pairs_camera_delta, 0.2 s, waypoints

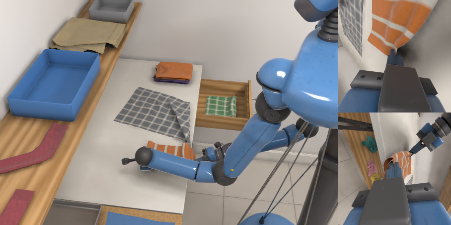R 98 236 1803, -90 36 24, -43 -70 -56, 3. L -92 218 1824, 2 20 98, -6 98 -20, 4. Base. Camera 2083, 2 -79 -62

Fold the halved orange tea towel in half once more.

R: position x=-4 y=+1 z=-4 rotation rx=+0.0 ry=-0.1 rz=+0.0 grip=-3 | L: position x=-4 y=+2 z=-2 rotation rx=-0.5 ry=-0.7 rz=-0.5 grip=-4 | base forward=+0 left=+0 turn_left=+0.0
